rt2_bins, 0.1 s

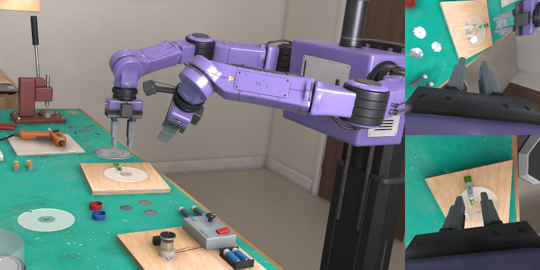R 635 -199 85, 1 4 -100, -99 15 0, 32. L 621 53 184, 0 -69 -72, -51 -62 59, 28. Camera 1169 1200 503, -47 -85 -24, -88 47 10

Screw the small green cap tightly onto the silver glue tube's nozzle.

0 125 125 134 128 128 128 167 128 128 128 128 128 128 178
